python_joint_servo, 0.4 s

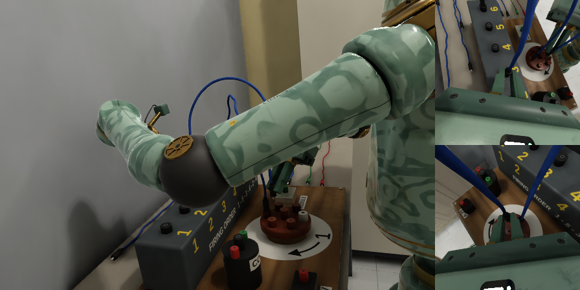R joints 37 23 -63 129 59 -88 38, 342 55 938, 27 63 -73, 92 -39 0, 13. L joints 69 34 -58 74 140 -107 -42, 518 130 996, -23 -64 -73, -94 34 0, 13. Torso joints 351. Base. Camera 79 715 1266, 50 -82 -29, -87 -48 -14
right.servo_j([0.640, 0.393, -1.098, 2.244, 1.025, -1.541, 0.661])
right.gripper.move(0.013)
left.servo_j([1.201, 0.586, -1.005, 1.293, 2.436, -1.861, -0.726])
left.gripper.move(0.013)
torso.move(0.351)
base.move(0.000, 0.000, 0.000)

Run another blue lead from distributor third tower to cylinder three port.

right.servo_j([0.607, 0.338, -1.123, 2.190, 0.930, -1.486, 0.642])
right.gripper.move(0.000)
left.servo_j([1.192, 0.552, -1.000, 1.265, 2.437, -1.848, -0.742])
left.gripper.move(0.000)
